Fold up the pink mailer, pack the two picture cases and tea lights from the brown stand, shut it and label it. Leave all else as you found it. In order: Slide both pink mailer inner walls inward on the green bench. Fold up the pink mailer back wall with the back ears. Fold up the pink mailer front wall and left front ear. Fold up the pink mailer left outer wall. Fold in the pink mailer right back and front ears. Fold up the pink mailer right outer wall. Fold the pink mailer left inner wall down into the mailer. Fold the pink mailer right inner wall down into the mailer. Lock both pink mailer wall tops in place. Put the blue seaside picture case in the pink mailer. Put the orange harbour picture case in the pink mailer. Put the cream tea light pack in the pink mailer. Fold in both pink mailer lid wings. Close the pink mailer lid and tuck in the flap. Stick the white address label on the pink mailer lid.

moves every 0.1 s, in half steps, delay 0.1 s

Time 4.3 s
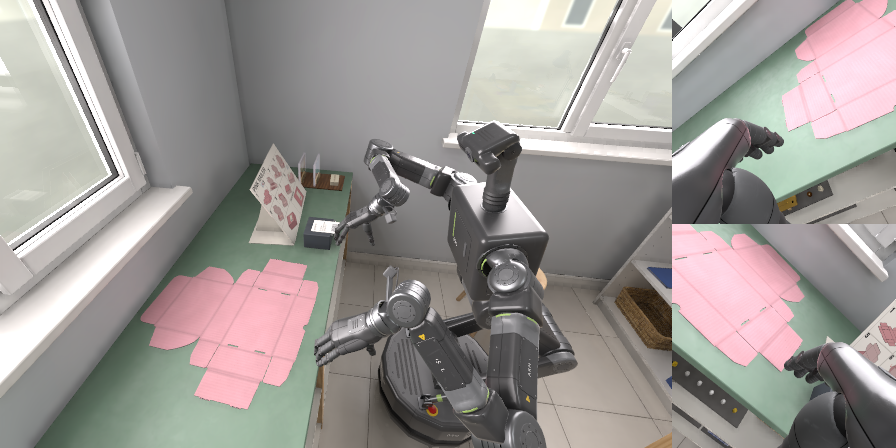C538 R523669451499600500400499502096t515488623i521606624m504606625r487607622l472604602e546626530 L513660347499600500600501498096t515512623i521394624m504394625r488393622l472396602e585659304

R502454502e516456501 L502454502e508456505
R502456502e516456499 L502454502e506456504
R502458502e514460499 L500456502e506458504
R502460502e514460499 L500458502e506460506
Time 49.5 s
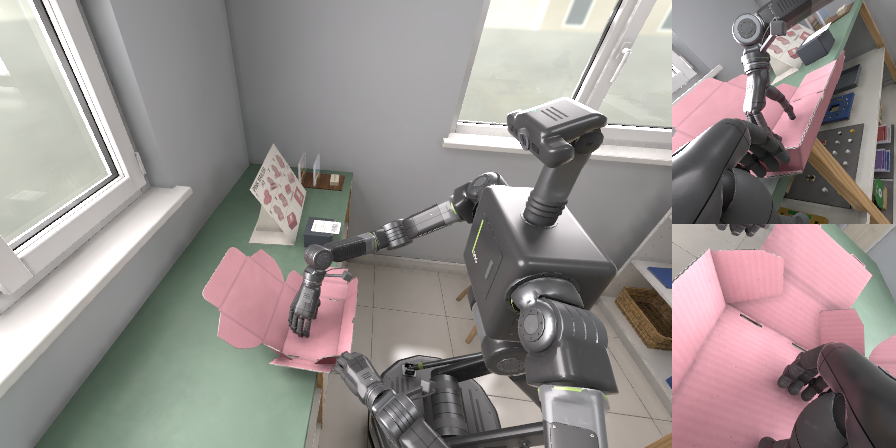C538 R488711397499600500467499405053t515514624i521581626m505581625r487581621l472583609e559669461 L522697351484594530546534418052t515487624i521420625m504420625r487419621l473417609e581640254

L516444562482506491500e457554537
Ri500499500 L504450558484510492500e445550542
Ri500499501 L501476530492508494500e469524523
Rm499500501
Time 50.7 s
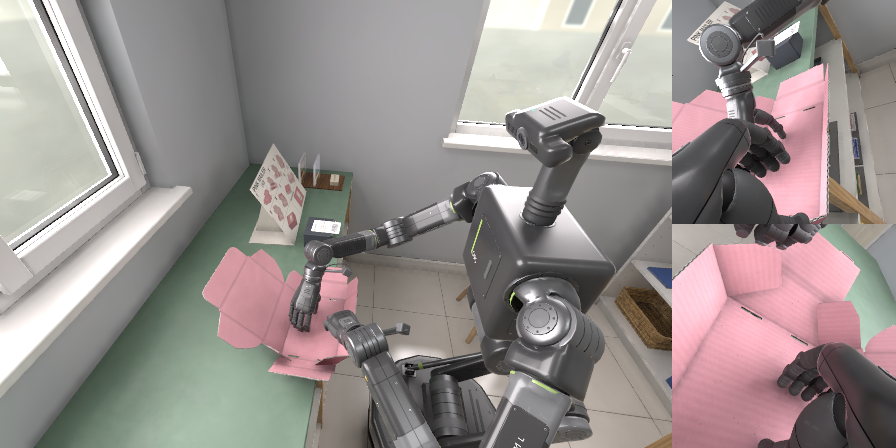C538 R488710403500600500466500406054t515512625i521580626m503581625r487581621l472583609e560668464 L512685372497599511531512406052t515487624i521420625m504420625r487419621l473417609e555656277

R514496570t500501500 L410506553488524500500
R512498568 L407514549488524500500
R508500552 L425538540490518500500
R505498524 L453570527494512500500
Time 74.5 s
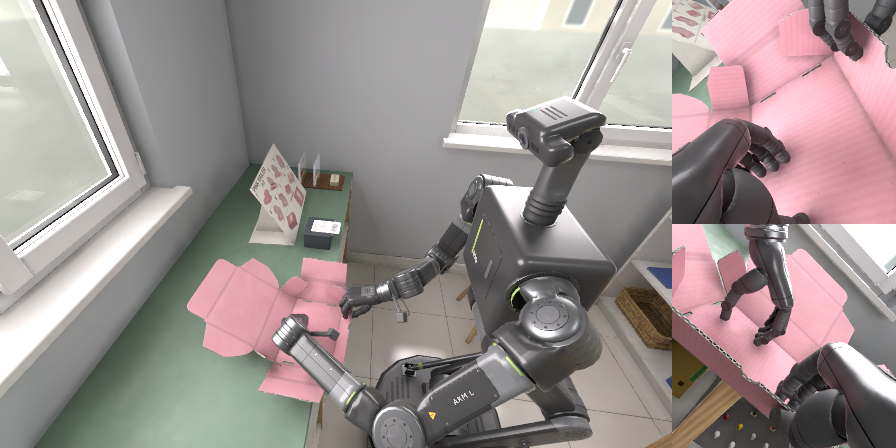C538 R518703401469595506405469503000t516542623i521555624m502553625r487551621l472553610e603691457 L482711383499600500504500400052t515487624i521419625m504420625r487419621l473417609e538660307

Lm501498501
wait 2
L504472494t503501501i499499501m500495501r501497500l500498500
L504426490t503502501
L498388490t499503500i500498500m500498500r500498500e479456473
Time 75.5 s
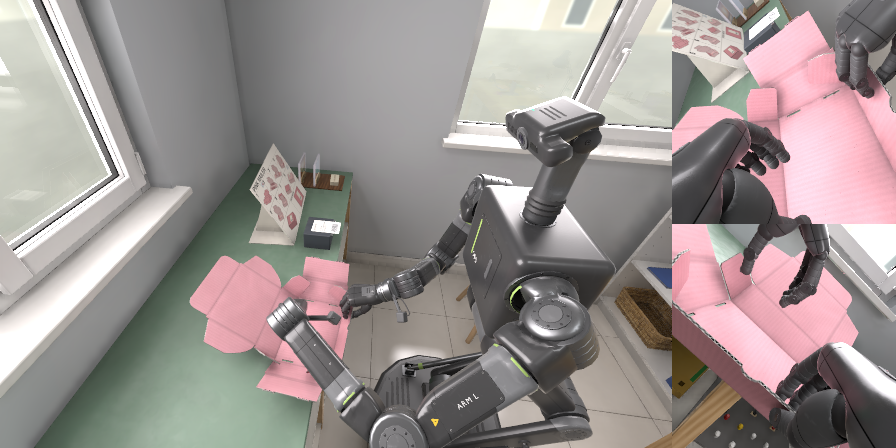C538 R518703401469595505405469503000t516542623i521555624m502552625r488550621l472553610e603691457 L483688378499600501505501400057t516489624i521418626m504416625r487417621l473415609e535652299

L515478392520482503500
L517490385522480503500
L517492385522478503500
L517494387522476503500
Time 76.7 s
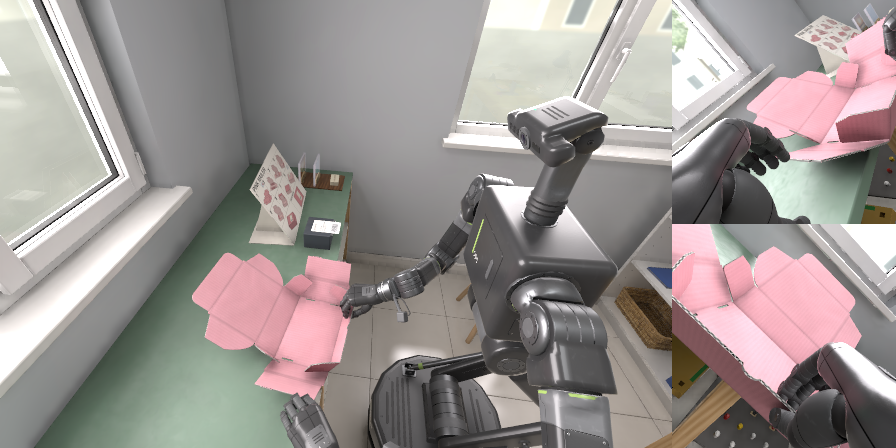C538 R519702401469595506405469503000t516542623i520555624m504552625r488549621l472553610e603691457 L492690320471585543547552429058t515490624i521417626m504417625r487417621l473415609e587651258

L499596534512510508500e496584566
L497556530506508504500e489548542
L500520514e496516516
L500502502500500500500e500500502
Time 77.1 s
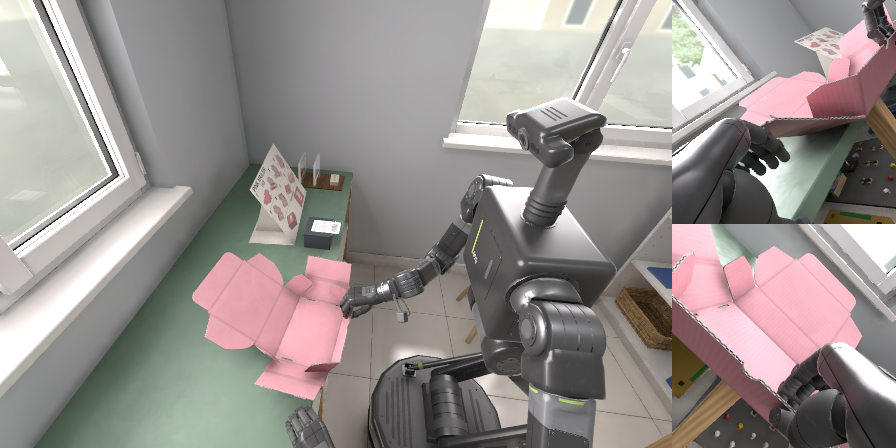C538 R518703401469595506405469503000t516542623i520555624m504552625r488549621l472553610e603691456 L492709324468579552542562433058t515490624i521417626m504417625r487417621l473415609e589668270

hold
hold
L500498502
hold
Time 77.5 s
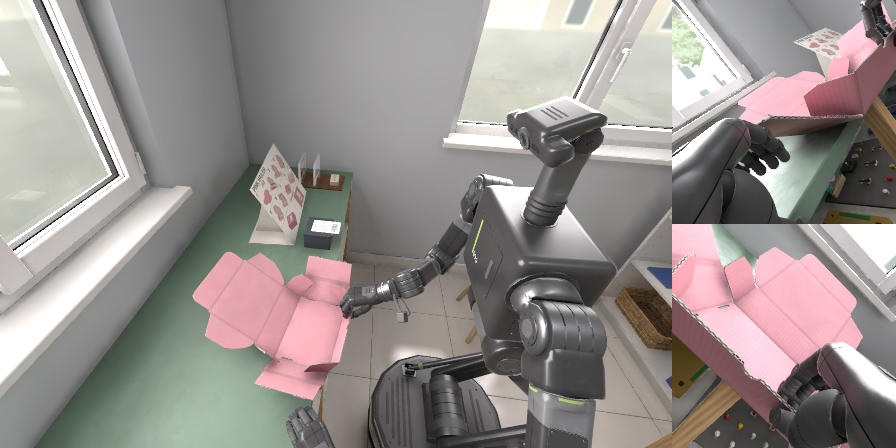C538 R519702401469595506405469503000t516542623i520555624m504552625r488549621l472553610e603691456 L493709324468579552542562433058t515490624i521417626m504417625r487417621l473415609e589668270

hold
Rt500526487m501490495
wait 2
L493496528500510500500
L486492556498520500500
R498500504 L482490569498522500500
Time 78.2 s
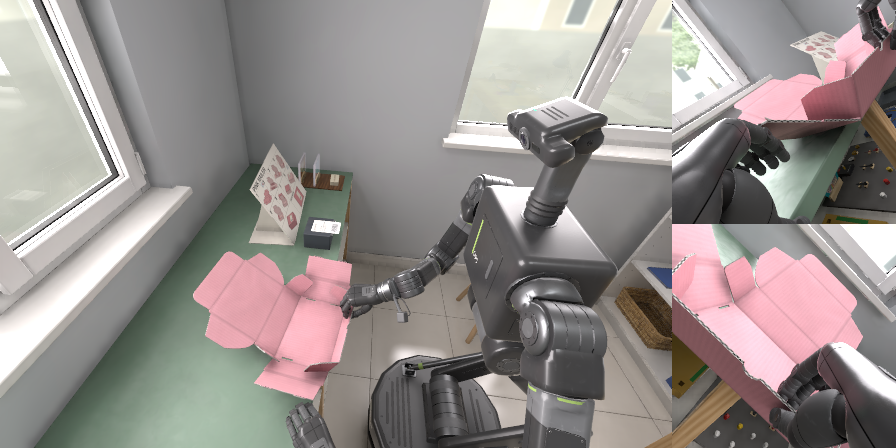C538 R519702401469595506405469503000t516542623i519555624m504552625r488549621l472553610e603691456 L492709326469579553540562432058t515490624i521417626m504417625r487417621l473415609e587668271

L482492569498522500500
L484492569498522500500
R498498502498500498500 L482490567498522498500
R492498502496500488500t499525488i501486494 L478488565496526498500t494495500
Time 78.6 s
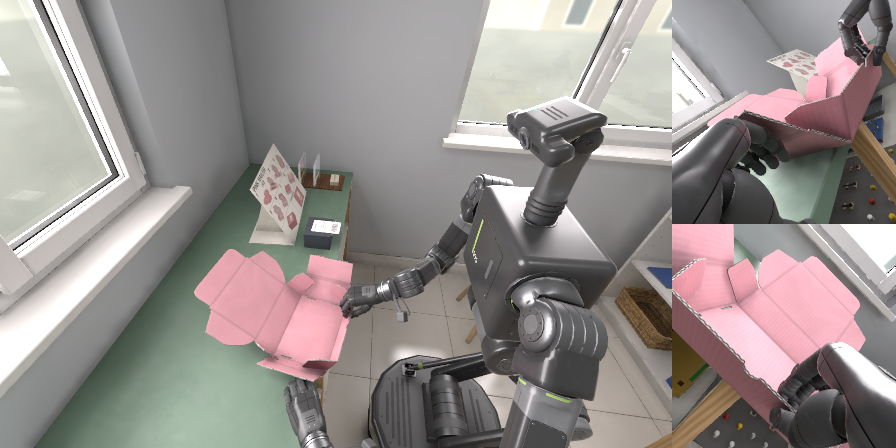C538 R519702401469595506405469503000t516542623i519555624m504552625r488549621l472553610e603691457 L489707342480580557527560425063t521495624i521417626m504417625r487417621l473415609e577670276

R484498504493500476500e462496489 L474486563492530500500t491491501
R478500507493500470500e444490496 L472482555488532500500t490488501m499501500
R478498507493500470500t499526487r500500499e436484506 L467472545488534502500t486484501
R480500507491500468500e434480510 L469458529492538504500t481478501
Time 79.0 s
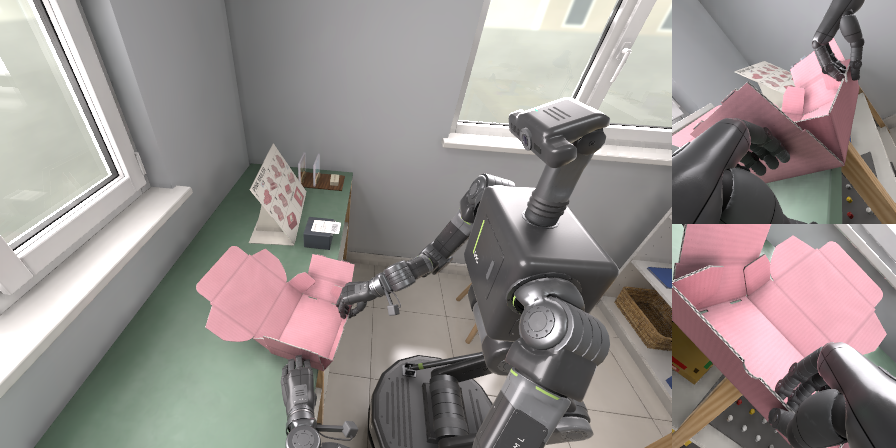C538 R516702401485599502401485504000t516541623i522555624m504551625r488548621l472553610e596690456 L487705352494585553512553416068t530501624i521418626m504417625r487417621l473415609e563669283

R482500507491500468500e438478510 L480456509494540502500t491492499
R484498506493500470500e446480502 L488448496496538502500t498502500m501499500
R484498504493498470500e450478502 L492446498500536500500t501505500
R484500504493498470500e448474508 L498454516502526500500
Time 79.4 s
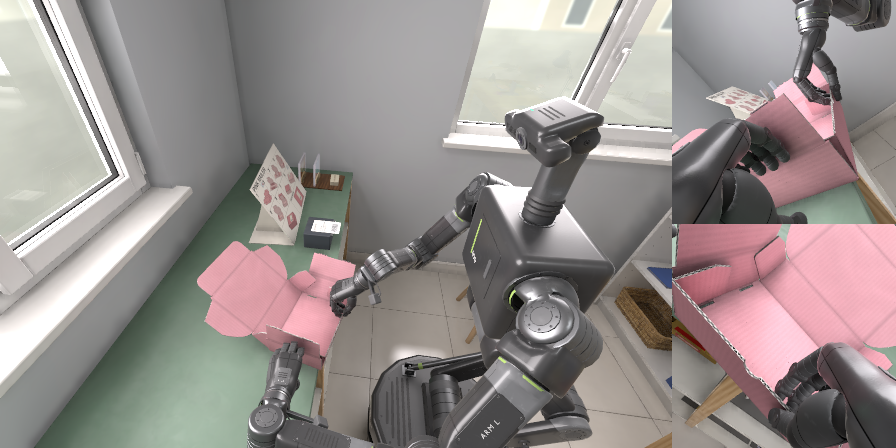C538 R513702402507600496400507505000t517541623i522555624m504551625r488548620l472553610e583686457 L482695354507586550487551415054t513486624i521417626m504418625r487417621l473415609e547662291

R484500504493500472500e450472510 L505468538506514498500
R490500504495500482500e470482507 L512492552508506498500
L514512556510502498500
L516532552504502500500
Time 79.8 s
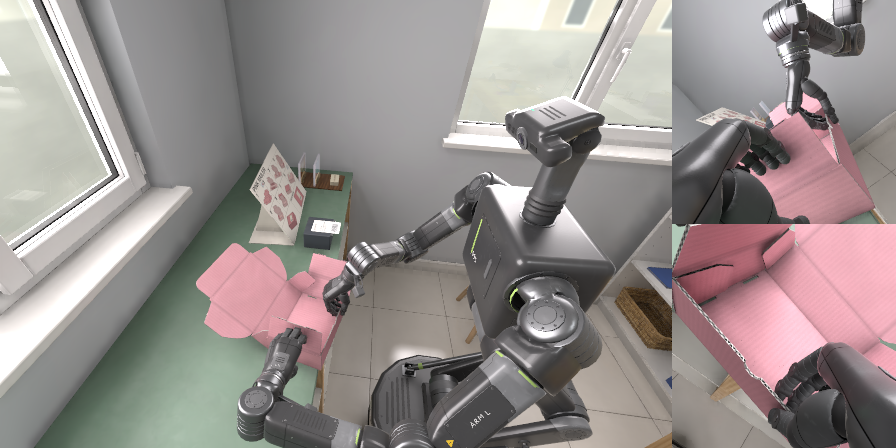C538 R511701403523597492403523504000t517541624i522555624m504551625r488548620l472553610e574681458 L483691362513584553480555419055t514489624i521421625m504417625r487417621l473415609e541659296

L513540542496500500500i500495500
L509530528i500493500
hold
Li500499500
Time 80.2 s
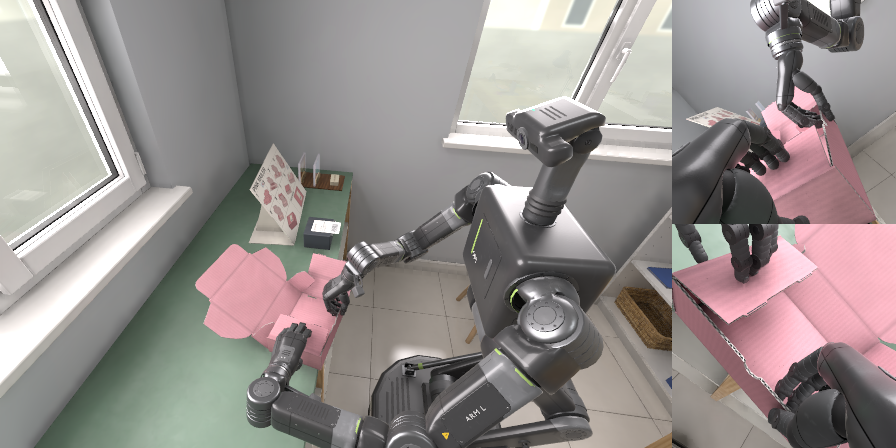C538 R511701403523597492403523504000t517541624i522555624m504551625r488548620l472553610e574680458 L485696369514584553480555419057t514489624i521416625m505418625r487417621l473415609e542662301

Li500501500m499499501
L502504502i500502500
R504502500500496500500 L504504500
R504502500500492500500 L504504500498496500500
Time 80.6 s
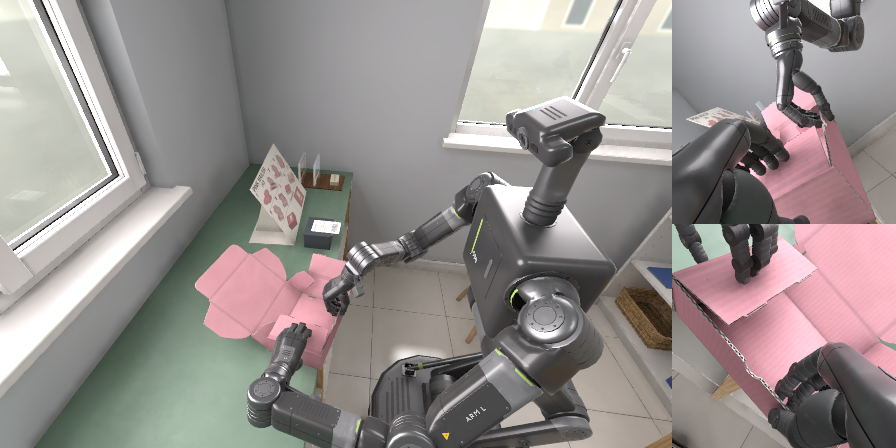C538 R511701403523597493403523504000t517541623i522555624m504551625r488548620l472553610e574680458 L485696369514584553480555419057t515489624i521417625m504417625r487417621l473415609e542662301

R504502500500488500500t497526487 L506502498498494500500
R506502500500484500500 L508502498498492500500m500500501
R506502500500482500500 L508502496500492500500e515504478
R506502498500482500500 L508502494500492500500
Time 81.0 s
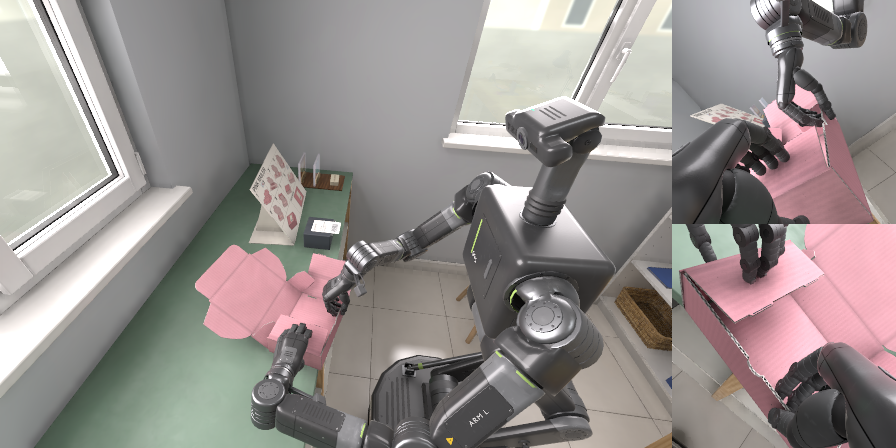C538 R511701403523597495403523496000t517541624i522556624m504550624r488548620l472553610e573680460 L486697368511584554483555418057t515489624i521417625m503416625r487417621l473415609e544664299

R506502498500486500500i498485493m501493496 L506502494
R506502498498490500500 L506502494498496500500
Lm501503500
Rt495526487i498484493m500495497 Lm501504500
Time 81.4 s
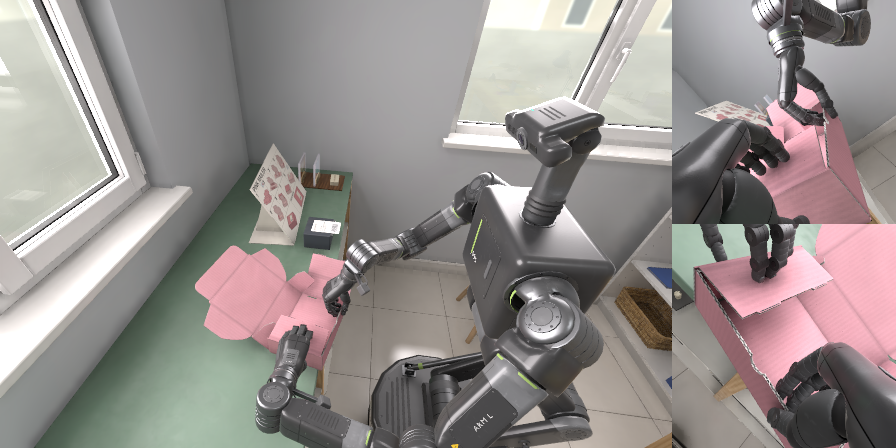C538 R512701403523597496403523488000t518541624i522556624m504550624r488548620l472553610e573679461 L487697367510583554486555418058t515489624i521417625m503414626r487417621l473415609e546664296

Lm501505500
R504502500
Rt497520491i499488495m501496498 Lm500506499
Rt498507497i500496498m500499499
Rt500499500i500501500m500501500l500501500 Lm500507499
Rt500499500i500501500m500501500r500502500l500502500
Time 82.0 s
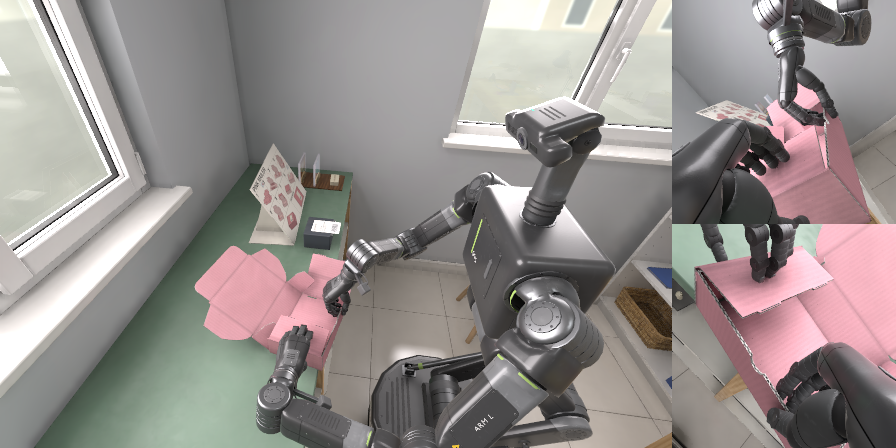C538 R512701403523597496403523488000t518540624i522557624m504550624r488548620l472553610e573680461 L487697367510583554486555418058t515489624i521417625m504415626r487417621l473415609e546664295

Rt499499500i500502500m500502500r500503500l500503500
Rt499499499i500503500m500503500r500504500l500503500 Lm501506499
Rt498494500i500506501m500508501r500508501l500506500 Lm501507499
Rt497487500i500513501m500512500r500513501l500515500
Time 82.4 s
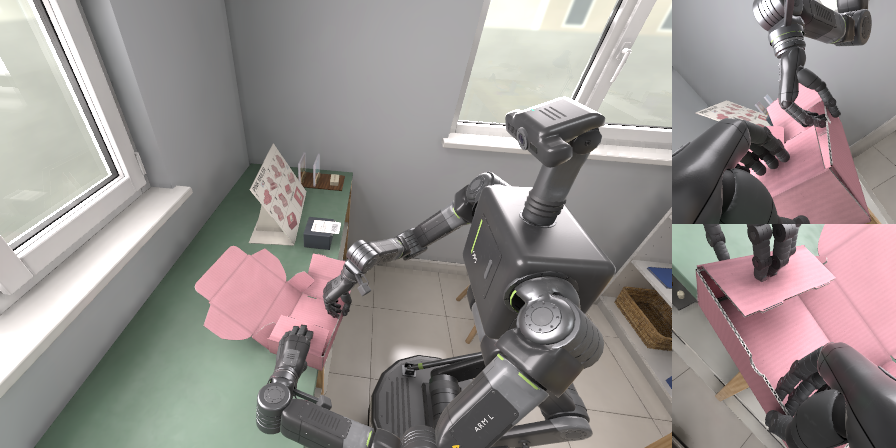C538 R512702403524597496404523487004t518537624i522560624m504553624r488552620l472556610e574680461 L487697367510583554486555418057t515489624i521417625m504416625r487417621l473415609e547664295

Rt497480500i500517501m500516501r500518501l500519500
Rt498479500i499519501m500518501r499520501l500515500
Rt499482500i499518500m500519501r499520501l500516500
Rt500485501i500518500m500517501r499521500l500518498
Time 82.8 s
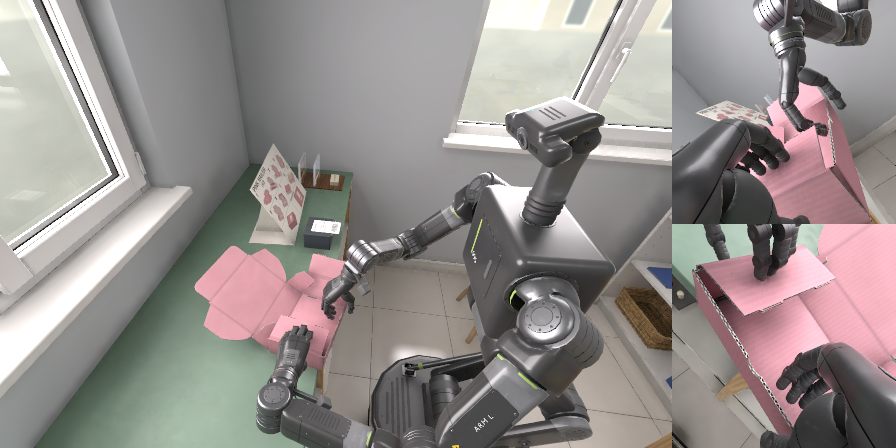C538 R512702403524597496404523487047t515515624i521580626m504573625r488574621l472576610e574680461 L487697367510583554486555418057t515489624i521417625m504417625r487417621l473415609e546664295

Rt500485500i500517499m500518500r500519500l500519496 Lm500506500
Rt500488500i500510500m500515500r500514500
Rt500493500l500506498
Ri500499500
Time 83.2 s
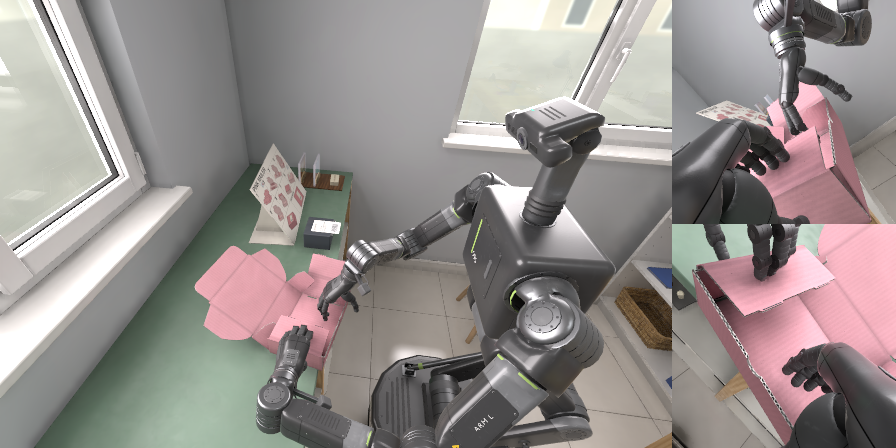C538 R512702403524597496404523487084t515498624i521599625m504594626r487596622l472597606e574680461 L487697367510583554486555418057t515489624i521417625m504417625r487417621l473415609e546664296

R500492500i500497500
R498462502502502502500i500498500
R492428502502504506500
R474416505502512514500
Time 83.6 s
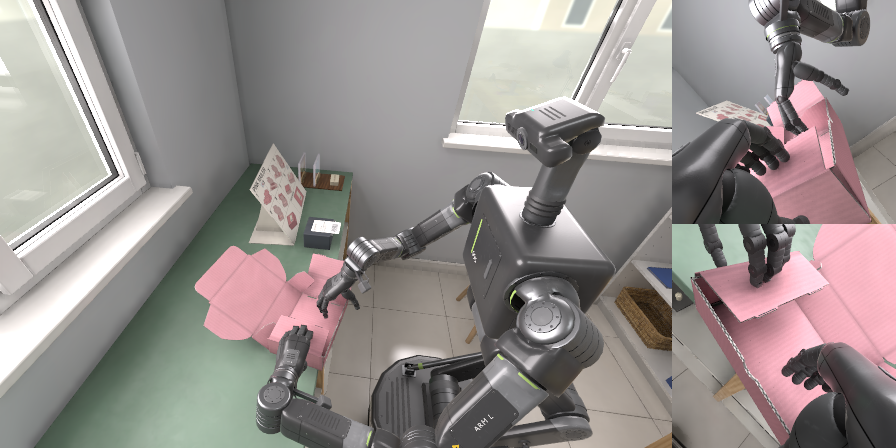C538 R511697403523597497403522488086t515496625i521597626m504596626r487597622l472598606e572679461 L487697367510583554486555418057t515489624i521417625m504417625r487417621l473415609e546664296

R454422507505520522500e450464499
R442428510507526528500e446456510
R436430512507528532500e452458501 Lm500505499
R432434516507528532500e456456503
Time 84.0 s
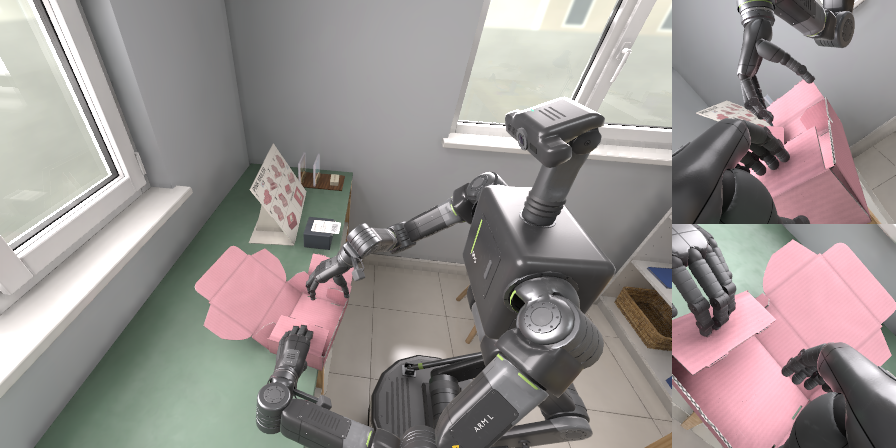C538 R500681404506600498400506504086t515496625i521597626m504596626r487597622l472598606e562672461 L487697367510583554486555418057t515489624i521417625m504417625r487417621l473415609e546664295

R431440520507524530500e456452507
R425448526507522528500e464458507
R423458528505518524500e474468501
R421470532505512518500
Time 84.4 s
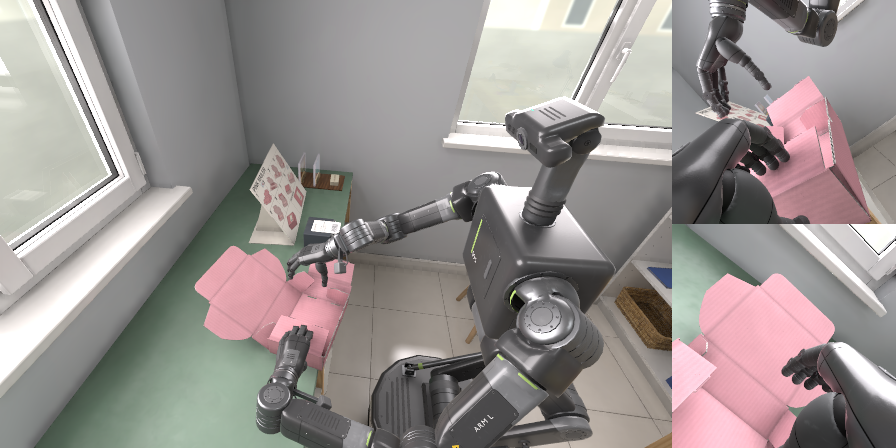C538 R484669409485599504403484521086t515496625i521597626m504596626r487597622l472598606e554663461 L487697367510583554486555418056t515489624i521417625m504418625r487417621l473415609e546664296

R421480536504506514500 Lm500504500
R419486540502504512500
R421488540502502510500
R425490540502502510500
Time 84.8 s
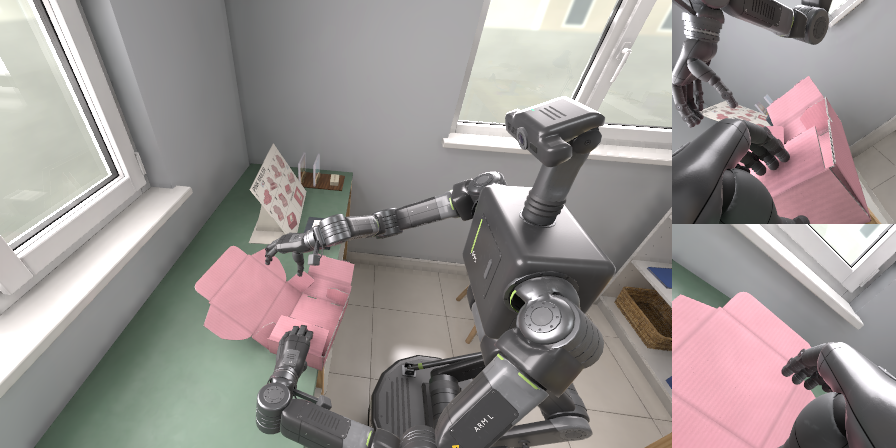C538 R466665417476597507407475525086t515496625i521597626m504596626r487597622l472598606e550657461 L487697367510583554486555418056t515489624i521417625m504418625r487417621l473415609e547664295

R427492538502502512500
R427494538502502510500e484476500 Lm500503500
R427494536502502510500e482472497
R427498534502502510500
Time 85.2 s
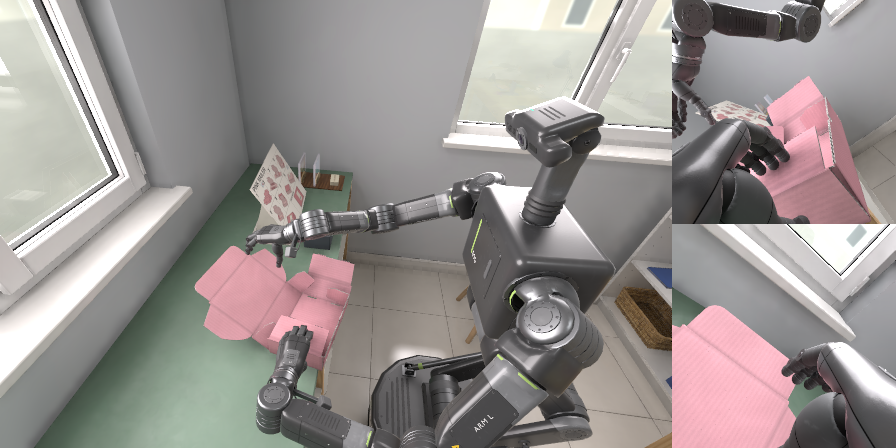C538 R450664425470595510409469526086t515496625i521597626m504596626r487597622l472598606e546652461 L487697367510583554486555418056t515489624i521417625m504418625r487417621l473415609e547664295

R427506532
R427516526500500504500
R425524522500500504500
R431528518 Lm500503500
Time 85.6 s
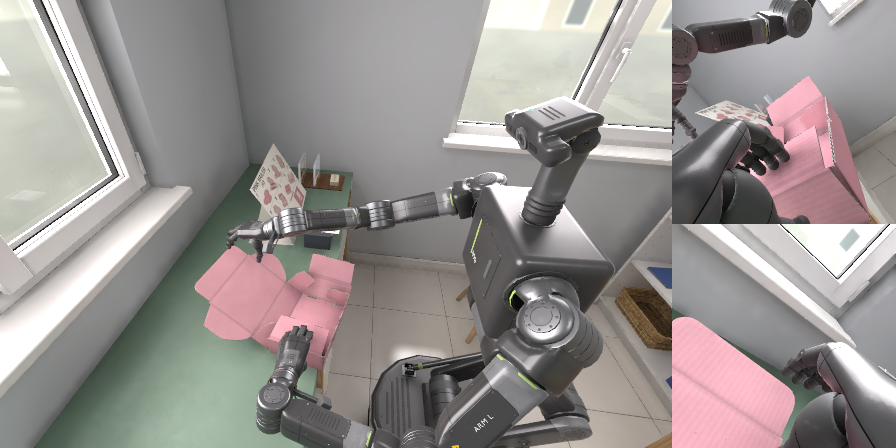C538 R433666431467594511410465527085t515496625i521597626m504596626r487597622l472598606e541646456 L487697367510583554486555418056t515489624i521417625m504418625r487417621l473415609e547664295

R434530514498500500500
R460534507498500498500
R492538500498500494500
R512542498496500490500 L502502500m500503500
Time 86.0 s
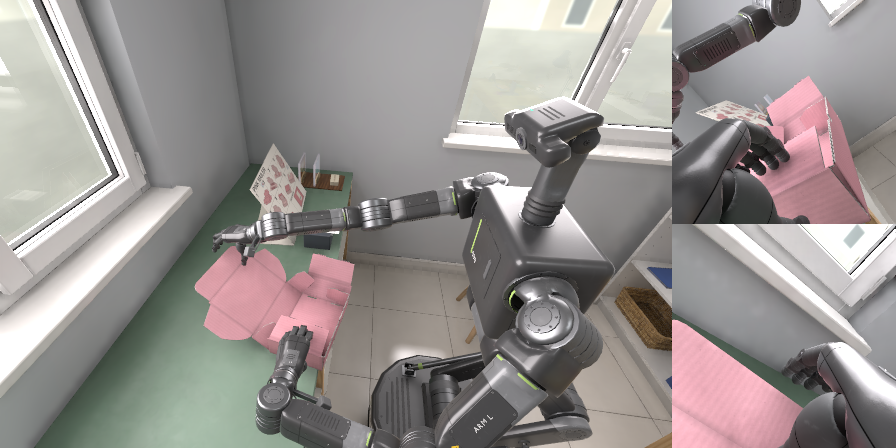C538 R422673433468594510410466527085t515496625i521597626m504596626r487597622l472598606e536637445 L487697367510583554486555418057t515489624i521417625m504417625r487417621l473415609e547664295

R516538498496500490500
R522518495498500492500
R528488489
R532466485
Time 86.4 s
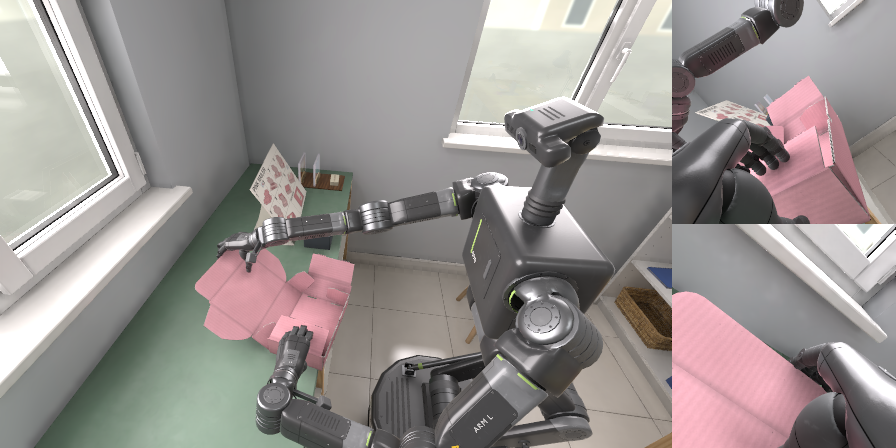C538 R425678432474596508408473528087t515496625i521599625m504596626r487597622l472598606e537639444 L487697367510583554486555418057t515489624i521417625m504417625r487417621l473415609e547664295

R536462483
R543452477i500496501e509512532 Lm499502500
R555442470
R567436464i500495501
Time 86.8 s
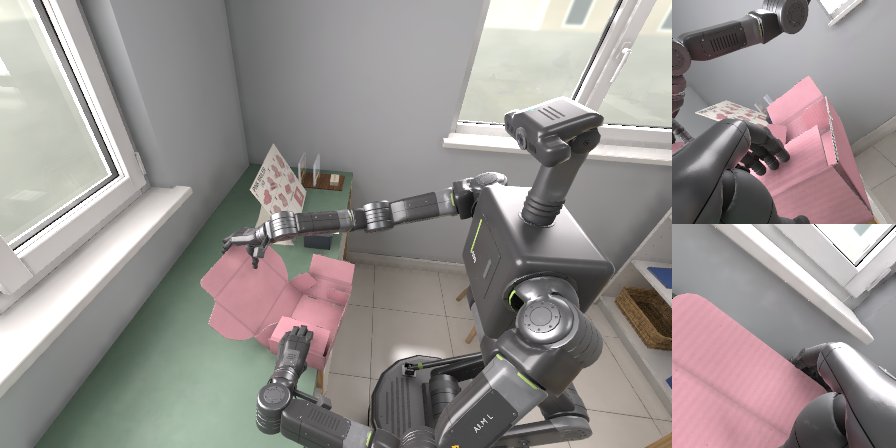C538 R432671428474596508408473528087t515496625i521599625m504596626r487597622l472598606e539643450 L487697367510583554486555418056t515489624i521417625m504418625r487417621l473415609e547664295

R571440464500500496500
R573444464
R577448462i501498500
R581456460i501500500
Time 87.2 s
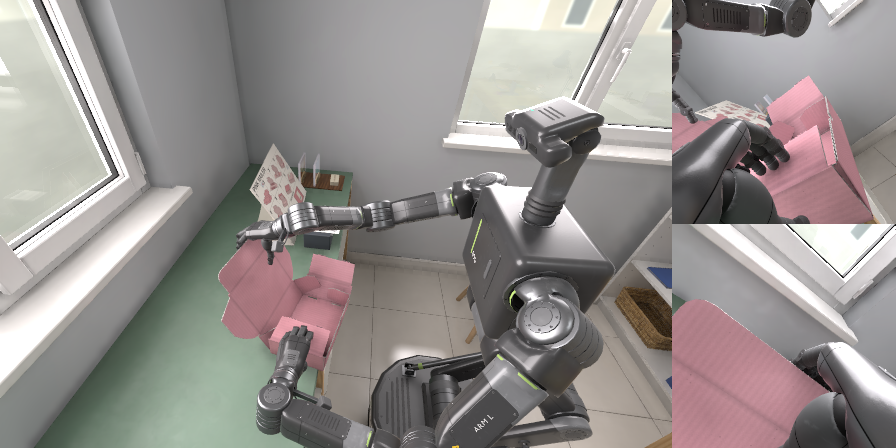C538 R448657420475596508408473528085t515496625i521595626m504596626r487597622l472598606e541646455 L487697367510583554486555418056t515489624i521417625m504417625r487417621l473415609e547664295

R583464460498498498500i500502500 Lm500501500
R587472459e506510498
R589478459500500496500e504508494
R587486459e504512488
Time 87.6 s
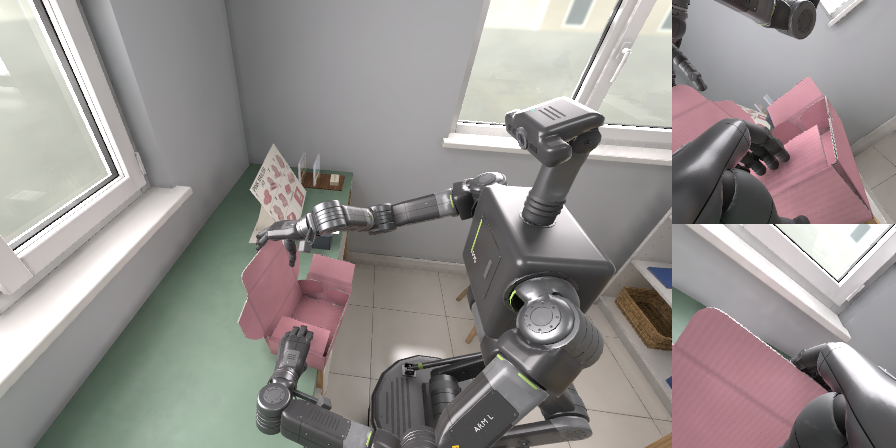C538 R466650411475597507408474528086t515496625i521597626m504596626r487597622l472598606e543649456 L487697367510583554486555418057t515489624i521417625m504416625r487417621l473415609e547664295

R583494460e504516484
R577498462 Lm501503500
R571500466
R549502477 Lm501503500
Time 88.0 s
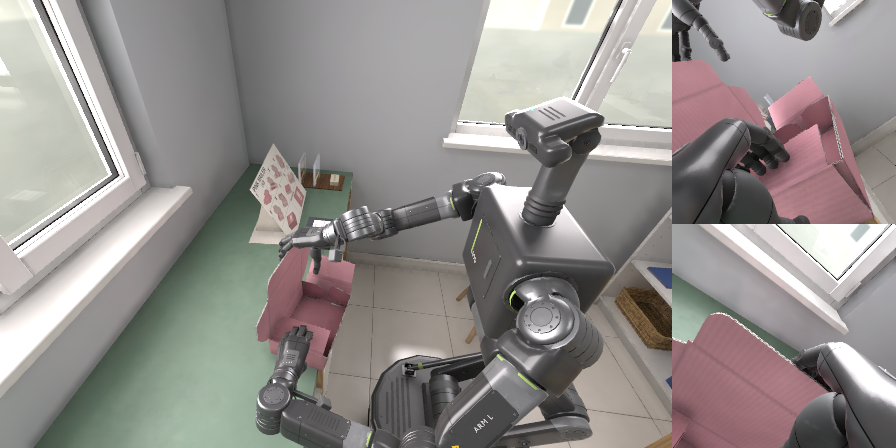C538 R483649402476597507407475528086t515496625i521597626m504596626r487597622l472598606e544652453 L487697367510583554486555418057t515489624i521417625m504416625r487417621l473415609e547664295

R522500489
Lm500504500
R502498502
Rl501500500 L502502502t500499500m500503500r500501500
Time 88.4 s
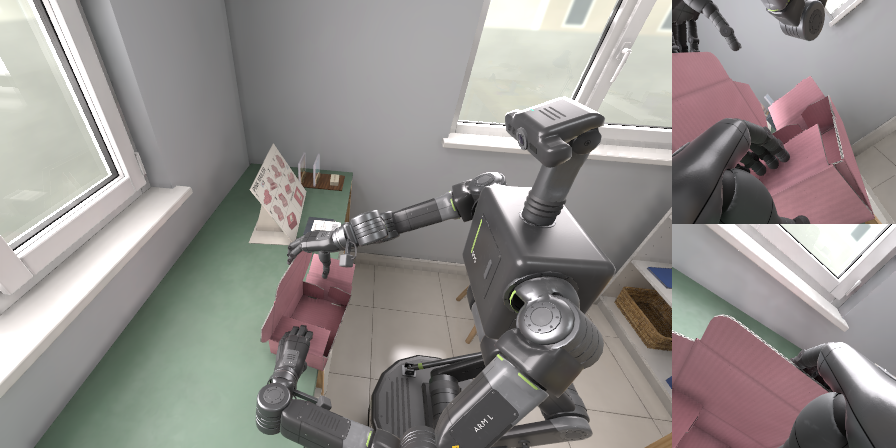C538 R487650400476597508407475528086t515496625i521597626m504596626r487597622l472598606e544654451 L487697367510583554486555418057t515489624i521417625m504416625r487417621l473415609e547664295

L498506510490510502500t500495500i500505500m500506500r500505500l500504500
Ri500500499 L493512524476528507500m500505500
L489518528464528509500t500495500i500505500m500505500r500505500l499504500
L487520522462514511500t500496500i500505500m500498501r500505500l499503500
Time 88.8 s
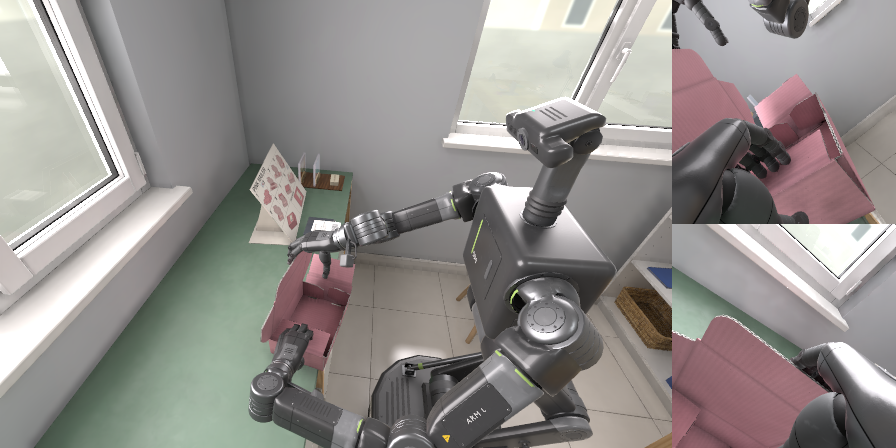C538 R487650400476597508407475528085t515496625i521597625m504596626r487597622l473598606e544654451 L486698370513588545474547415049t515485624i521421625m504420625r487421621l473419609e542662300

Rl499500500 L490526512460504513500t500496500i500499500r500505500l500504500
Ri500500501 L494522508460500513500t500496500i500499500r500505500l500504500
L496522506464498513500t500496500r501500500l500504500
L500522506466500511500t500496500r500499500l500504500
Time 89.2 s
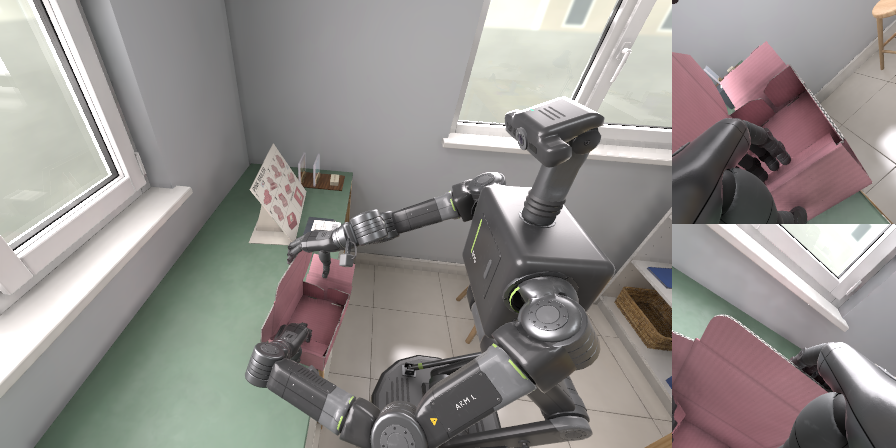C538 R487650400476597508407475528086t515496625i521597625m504596626r487597622l473597606e544653451 L483703371506598518469519407045t515480624i521421625m504419626r487425622l473423609e536657304

L502520504472500509500t500496500l500504500
L502514502480500507500t500496500l500504500
L500506498490500504500t500497500l500505500
L500500494496500502500t500497500l500505500
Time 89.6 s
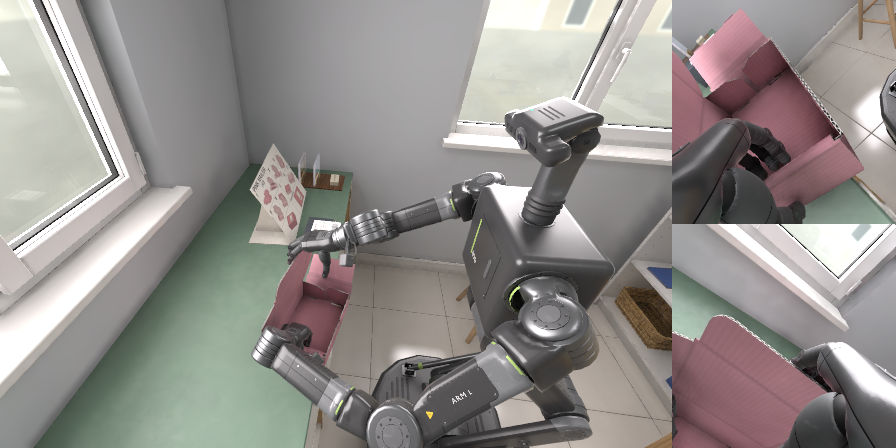C538 R487650400476597508407475528086t515496625i521597626m504596626r487597622l473597606e544653451 L483707371501600501468501405041t515476624i521421625m504418626r487424621l472428609e535655306

L500496492t500497500l500505500
Rl499502499 L500492492502500498500t500497500l500506500
R481494519498492496500e495480528 L500490494506500498500t501494498i500504499m500503499l500491500
R449490548496482488500e490452570 L498490494508498498500t502480494i500511499m500506499r500503500
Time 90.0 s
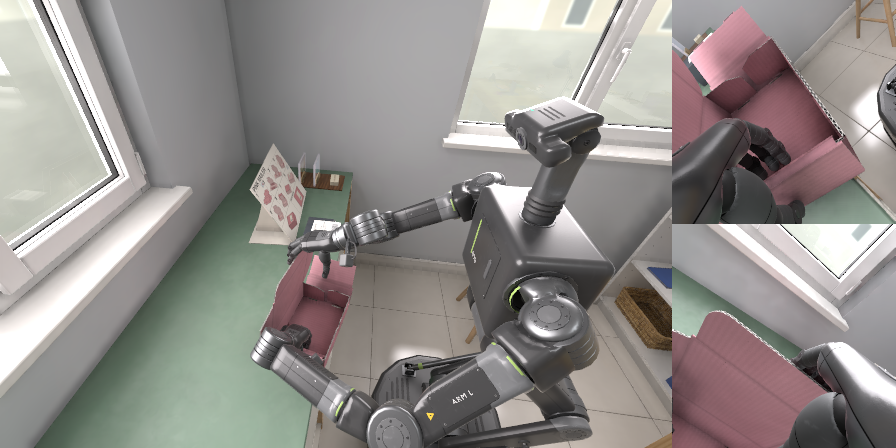C538 R487650400477597507407476527086t515496625i521597626m504596626r487597622l472597606e544653451 L483707370501600501468502405040t515475625i521421625m504419626r487424622l472433610e535655305

R454488577496476488500e503452596 L498492496508498498500t503469488i499517497m500509498r500504499l500493499
R489490596498476492500l500501499e527482603 L500492498508500498500t503472489i499517497m500508498r501506499
R521492603498476496500e547504601 L502490498510502498500t502480492i499519495m500508498r500505499l500501500
R533496605498478498500e559510600 L502492498512504496500t502482493i500520495m500508499l500502500
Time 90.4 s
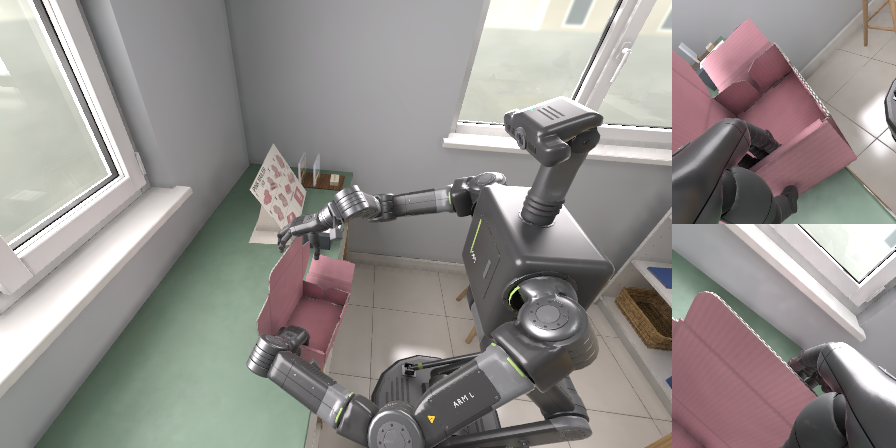C538 R481648416483599503402483512085t515496625i521597626m504596626r487597622l473596607e545646468 L482706369503600508468508406020t516460621i521426625m504425624r488426621l472424609e535655304

R535496605500478498500 L500494498514504496500r500505499
R533500603500480498500 L500494498514504496500t502480492i500520495m500507499l500502500
R535502601500478498500 L500494498512504496500l500502500
R541504599500476498500e586506575 L500494500510504496500t501481492i499519495m500506498r500503500l500502500
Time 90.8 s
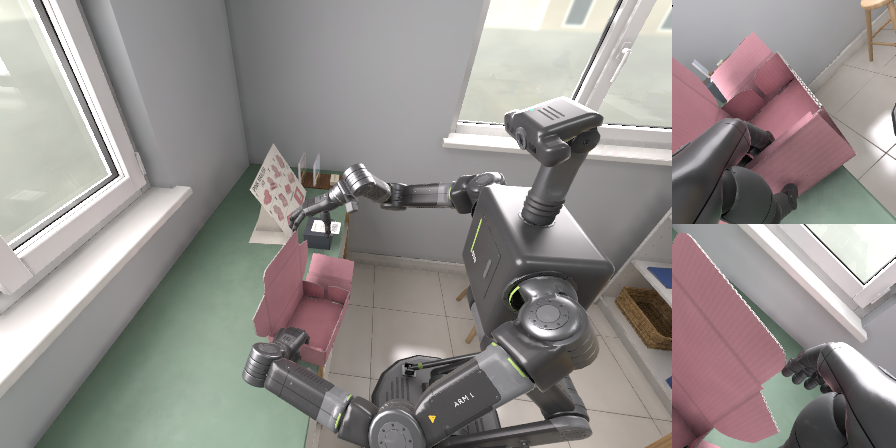C538 R488648438484599500401484496086t515496625i521597626m504596626r487597622l473595607e559648488 L482705368506598517466518408013t516458621i521430625m504430624r487430621l473427609e535656305

R547514585498472502500e596510567 L500494500510506496500
R552530566496468504500 L502496498510506496500t501484493i499519494m500506498r500504500l500502500
R557542546496464508500 L502498496510504498500
R559546528496464510500 L502496496508502498500m501506498r501504499l500502500
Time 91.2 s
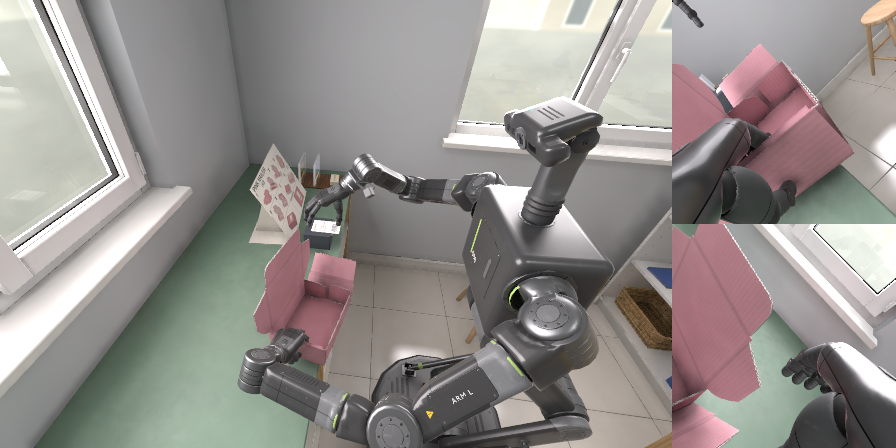C538 R498653455483598495405482475086t515496625i521597626m504596626r487597622l473595607e580649504 L482704369510597523463525411008t516455620i520433625m504432624r487432621l473429609e534656307

R559550516496466510500 L500496498508500498500
R556550508494466510500 Lt501484493r500504499l500502500
R556552508494464510500 L502500500494500502500
R556552508494464510500 L504500502480500509500
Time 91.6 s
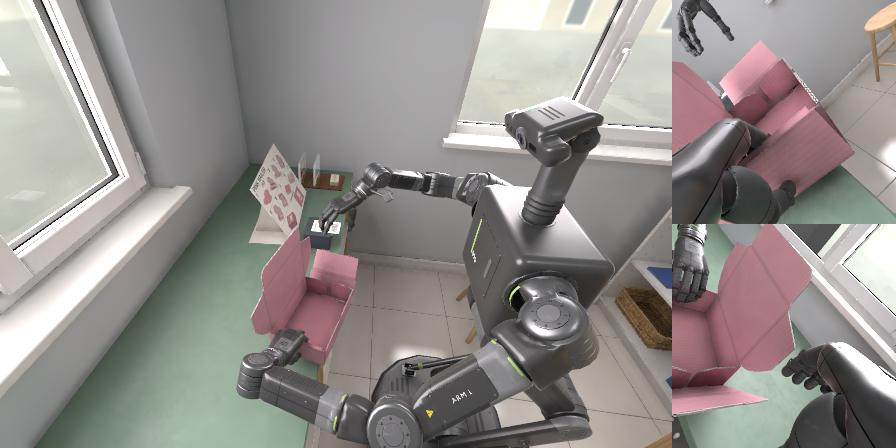C538 R509664458478596486416474452086t515496625i521597626m504596626r487597622l473595607e603647512 L482704369511596527463529412005t516455620i520436624m505434623r488434620l473431609e534656308

R542538507496474508500 L502500504472500513500i500515495m500504499l500502500
R520516501 L502500504470500513500e494482490
L502502502478500509500t501484493
R500500498 L502500498490500504500l500502500
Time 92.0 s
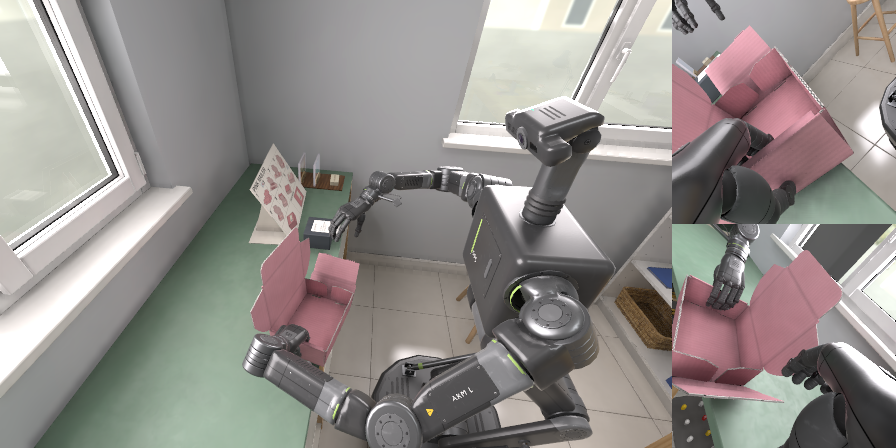C538 R516670459475595481426469441085t515496625i521597626m504596626r487597622l473595607e615643515 L482705369503600507461508408004t515455621i521437624m505436623r487436620l473432609e533654306

hold
hold
hold
Lt501483492i500515495m500504499l500502500
